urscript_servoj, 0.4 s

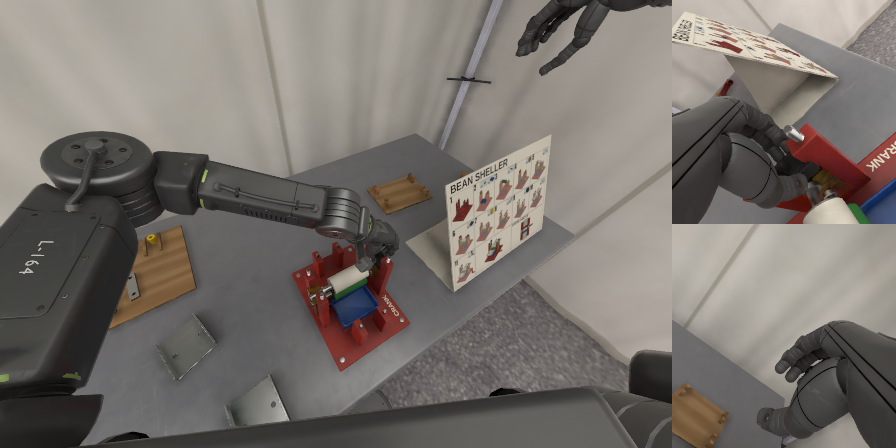R joints 109 71 -68 92 95 -75 4, 531 -361 1226, 28 10 -96, 90 33 29, 35, tips 12 15 104, 18 63 105, 3 63 105, -11 64 102, -23 65 92. L joints 96 12 -107 109 66 -41 41, 398 -132 888, -1 -1 -100, -35 94 -1, 21, tips 14 -24 104, 17 -57 105, 4 -57 105, -10 -56 102, -24 -55 92. Torso joints 669. Base. Camera 130 -9 1335, 64 -6 -77, -9 -100 0
servoj([1.8980, 1.2420, -1.1851, 1.6120, 1.6530, -1.3144, 0.0769]) # right
rq_move(144) # right
set_thumb([0.012, 0.015, 0.104]) # right
set_index([0.018, 0.063, 0.105]) # right
set_middle([0.003, 0.063, 0.105]) # right
set_ring([-0.011, 0.064, 0.102]) # right
set_little([-0.023, 0.065, 0.092]) # right
servoj([1.6695, 0.2065, -1.8761, 1.9008, 1.1454, -0.7106, 0.7149]) # left
rq_move(189) # left
set_thumb([0.014, -0.024, 0.104]) # left
set_index([0.017, -0.057, 0.105]) # left
set_middle([0.004, -0.057, 0.105]) # left
set_ring([-0.010, -0.056, 0.102]) # left
set_little([-0.024, -0.055, 0.092]) # left
set_torso([0.669])
set_base([0.000, 0.000, 0.0000])

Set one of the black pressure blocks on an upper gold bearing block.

servoj([1.8966, 1.2409, -1.1857, 1.6075, 1.6537, -1.3133, 0.0734]) # right
servoj([1.6516, 0.2004, -1.8839, 1.8869, 1.1248, -0.7042, 0.7181]) # left
rq_move(235) # left
set_thumb([0.014, -0.036, 0.100]) # left
set_index([0.017, -0.052, 0.104]) # left
set_middle([0.003, -0.055, 0.104]) # left
set_ring([-0.010, -0.054, 0.101]) # left
set_little([-0.023, -0.055, 0.092]) # left
set_base([0.000, 0.000, -0.0001])
